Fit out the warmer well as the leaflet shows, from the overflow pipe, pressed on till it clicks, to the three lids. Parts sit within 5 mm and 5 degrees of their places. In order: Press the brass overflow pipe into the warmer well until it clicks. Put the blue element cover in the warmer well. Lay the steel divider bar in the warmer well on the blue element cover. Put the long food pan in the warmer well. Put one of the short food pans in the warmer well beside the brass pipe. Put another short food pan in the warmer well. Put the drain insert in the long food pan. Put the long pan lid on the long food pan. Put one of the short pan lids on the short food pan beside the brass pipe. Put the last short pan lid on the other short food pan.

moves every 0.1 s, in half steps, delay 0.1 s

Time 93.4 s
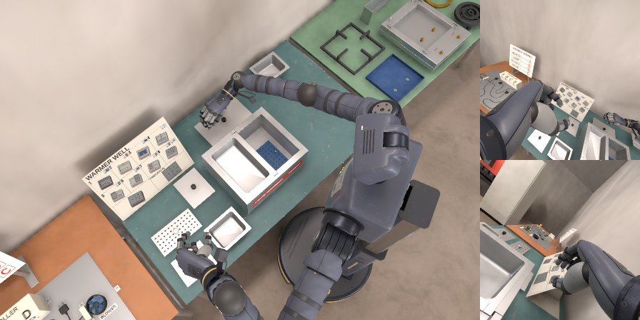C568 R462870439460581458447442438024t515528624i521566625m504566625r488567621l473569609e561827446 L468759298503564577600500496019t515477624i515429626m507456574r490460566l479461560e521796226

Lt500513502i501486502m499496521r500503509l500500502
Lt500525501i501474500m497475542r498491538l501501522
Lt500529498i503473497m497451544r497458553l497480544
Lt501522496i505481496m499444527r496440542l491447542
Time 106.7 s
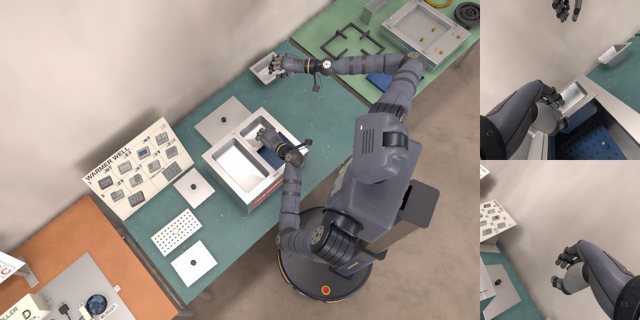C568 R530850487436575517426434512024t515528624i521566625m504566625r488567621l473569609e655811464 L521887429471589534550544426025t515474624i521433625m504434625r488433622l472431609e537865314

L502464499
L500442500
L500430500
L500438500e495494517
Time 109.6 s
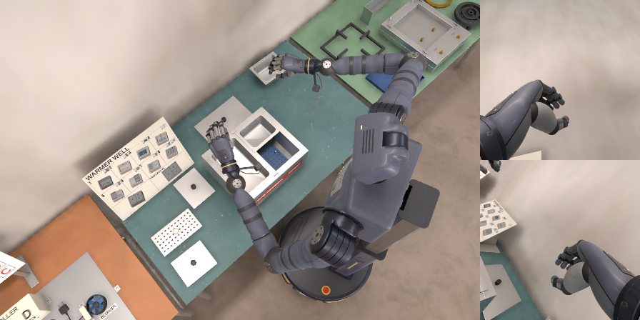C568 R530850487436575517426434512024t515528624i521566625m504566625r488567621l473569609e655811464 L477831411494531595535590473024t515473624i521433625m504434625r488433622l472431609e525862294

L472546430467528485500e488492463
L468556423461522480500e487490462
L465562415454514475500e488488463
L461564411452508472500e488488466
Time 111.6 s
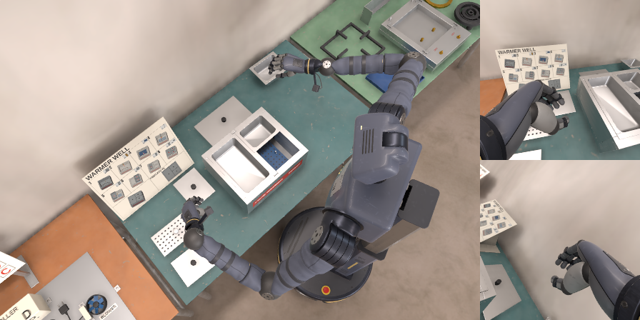C568 R530850487436575517426434512024t515528624i521566625m504566625r488567621l473569609e655811464 L457865350539582542574500433024t515473624i521433625m504434625r488433622l472431609e519855274

R505526516500508503500
R510548531500516503500
R512566544500522503500
R516582551500526503500e490580462
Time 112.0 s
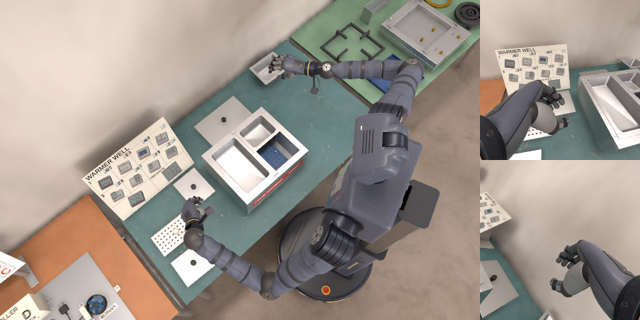C568 R532859494437574524429433520035t515522624i521572625m504572625r488573621l473575609e655822460 L457865350539582542574500433024t515473624i521433625m504434625r488433622l472431609e519855274

R517586553500528503500
R516586554500528503500
R514586553500528503500
R516584554501528504500
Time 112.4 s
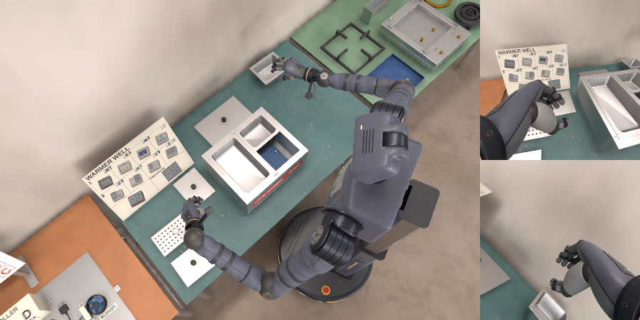C568 R536878506441573535436431534035t515522624i521572625m504572625r488573621l473575609e650842448 L457865350538582542574500433024t515473624i521433625m504434625r488433622l472431609e519855274

R516584554501528504500
R516586554501530502500
R517586556501530502500
R516586554500528503500
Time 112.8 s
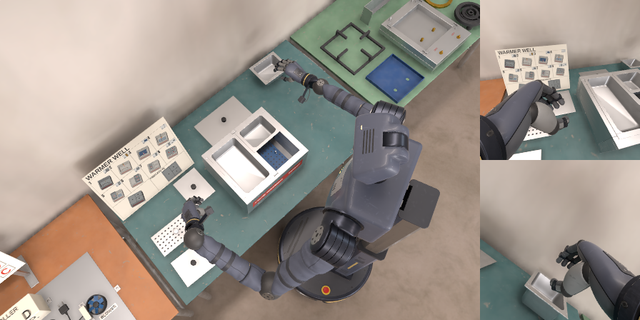C568 R539894517447571546445430545035t515522624i521572625m504572625r488573621l473575609e636860432 L457865350538582542574500433024t515473624i521433625m504434625r488433622l472431609e519855274

R513586548500526503500 L500500500
R509568537500522503500
R507546525500514500500
R505522516500508500500
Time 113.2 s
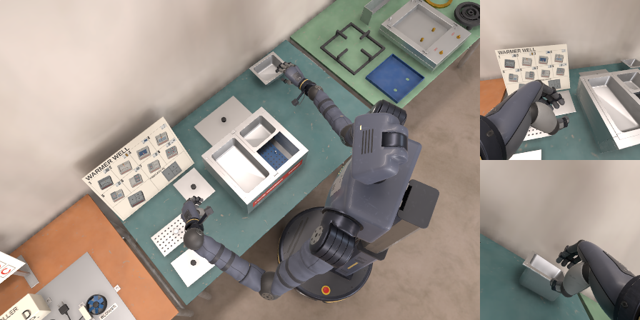C568 R541910526453570554455429554035t515522624i521572625m504572625r488573621l473575609e607867421 L457865350539582542574500433024t515473624i521433625m504434625r488433622l472431609e519855274

R505508509500506500500
hold
R501500502
hold
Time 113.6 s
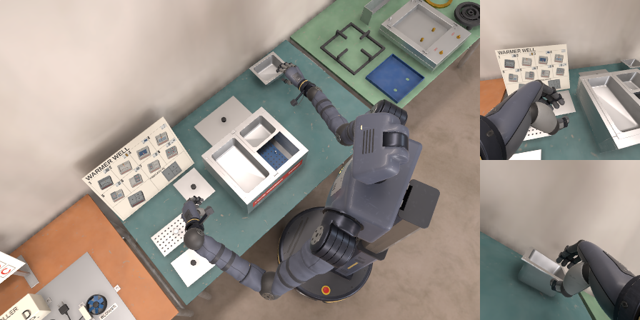C568 R542912528455570555456429555035t515522624i521572625m504572625r488573621l473575609e602866421 L457865350539582542574500433024t515473624i521433625m504434625r488433622l472431609e519855274

hold
R496512511
R492526519
R486532524
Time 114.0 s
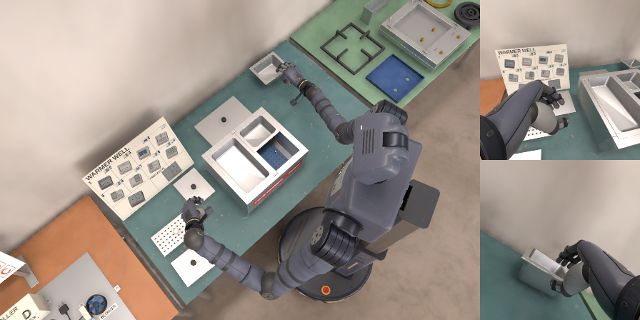C568 R541915530455570555456429555035t515522624i521572625m504572625r488573621l473575609e599864425 L458865350538582542574500433024t515473624i521433625m504434625r488433622l472431609e519855274

R486532524500500497500t500503500i500496500m500497500r500496500l500496500
R486528521t500504500i500495500m500496500l500495500
R490520516r500496500l500495500
R493508508t500503500i500495500m500496500r500496500l499495500
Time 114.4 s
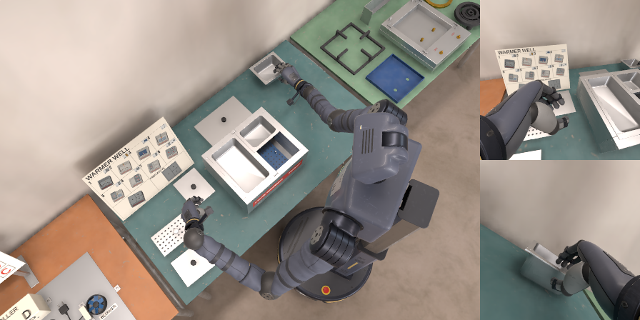C568 R538920534456571555456429555029t515525624i521568625m504569625r488569621l473571609e594859434 L457865350539582542574500433024t515473624i521433625m504434625r488433622l472431609e519855274

R497502503t500503500i500495500m500496500r500496500l499496500
Ri500495500m500496500r500496500l500495500
Rt500503500i500495500m500496500r500496500l500495500
Rt500503500i500495500m500496500r500496500l500495500
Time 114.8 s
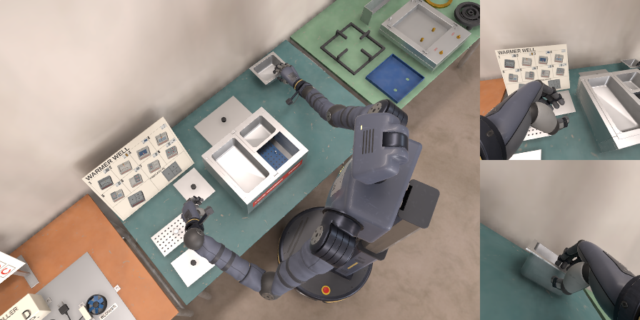C568 R538921534456571555455429555020t515528624i521562625m504564625r488564621l472564609e593857438 L457865350539582542574500433024t515473624i521433625m504434625r488433622l472431609e519855274

Rt500503500i500495500m500496500r500496500l500495500
Rt500503500i500495500m500496500r500496500l500495500
Rt500503500i500495500m500496500r500496500l500495500
Rt500504501i500498500m500496501r500496500l500495500
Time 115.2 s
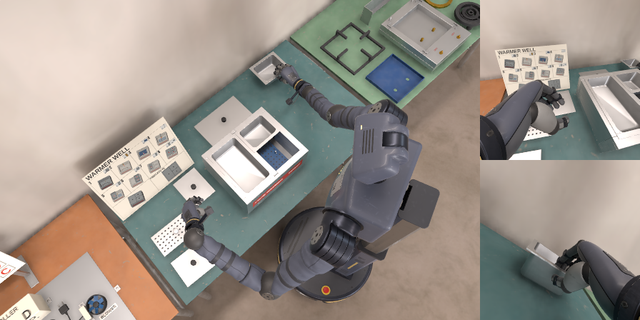C568 R538921534456571555455429555011t515532624i521557626m504559625r488559621l472558609e593857438 L457865350539582542574500433024t515473624i521433625m504434625r488433622l472431609e519855274

Rt500504500i500500499m500496500r500501500l500495500
Rt500505500m500495500
Rt500506500m500495500
R502498499t500506498i500497499m500499499r500499500
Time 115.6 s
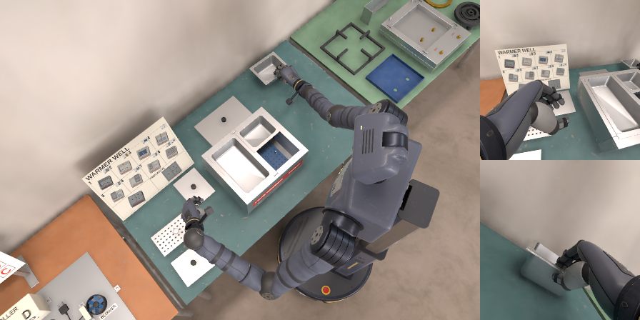C568 R538921534456571555455429555005t515535625i521557625m504554626r488560621l472554609e593857438 L457865350539582542574500433024t515473624i521433625m504434625r488433622l472431609e519855274

R502482499t502520492i500490497m500496497r500498499l501499500
R500462497t504532483i499483492m500491494r500496499l501498500
R505444481t505534482i499480491m501489494r500495498
R509436460500500500500t504531483i499478490m501488493l500498499e552546422
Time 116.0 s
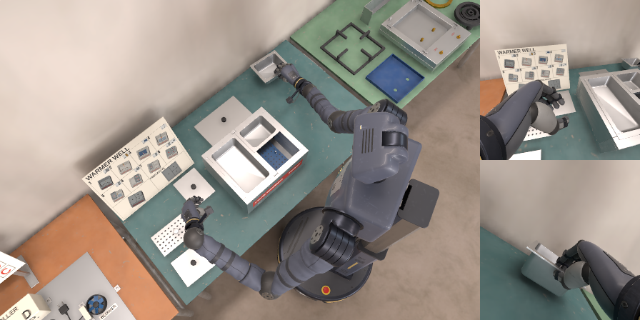C568 R538915533457571555455430555000t516542622i519556625m504554625r488557621l473552609e597862429 L457865350539582542574500433024t515473624i521433625m504434625r488433622l472431609e519855274

R510434446t504528485m501488493e576538431
R509432444t503528485i502477489e603524458
R509434444
R508432434501498502500e661474537
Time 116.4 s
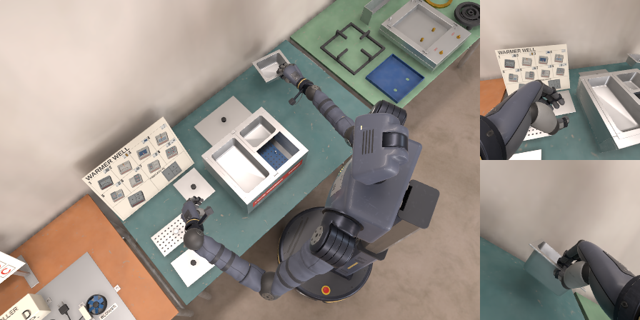C568 R540902521458572555455431556000t516543622i519556625m505554625r487555620l473551608e620867420 L457865350539582542574500433024t515473624i521433625m504434625r488433622l472431609e519855274

R508432421500496500500
R508438408497496500500
R507438404497496500500
R506442403499496498500
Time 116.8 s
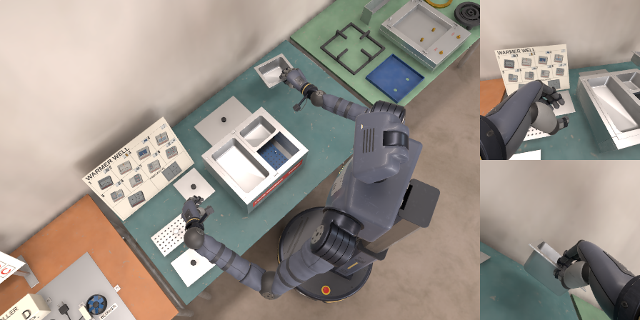C568 R543889503457573553453432556000t516543622i519556625m505554625r487555620l473551608e646858428 L458865350539582542574500433024t515473624i521433625m504434625r488433622l472431609e519855274

R506444405t502527486m500488494r500499500e551478490
R507448407499498498500e541484485
R507452407499498498500e532490476
R506456405500496497500e526498469
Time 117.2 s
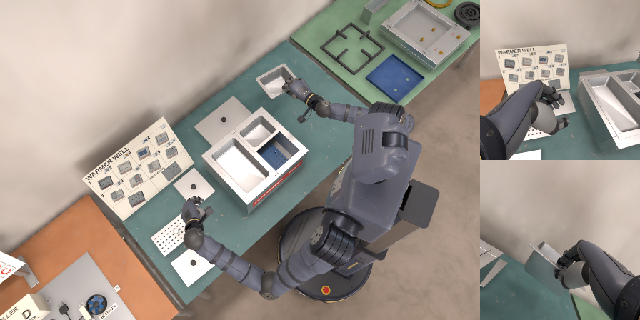C568 R544879482457575550450434556000t516543622i519556625m503553625r487556620l473551608e656854425 L457865350539582542574500433024t515473624i521433625m504434625r488433622l472431609e519855274

R502458401e520502461
R501464399502498499500e513506456
R501470399499498498500e508510450
R500476398499496498500t501527486i500477488m502488493r501498500e506514444
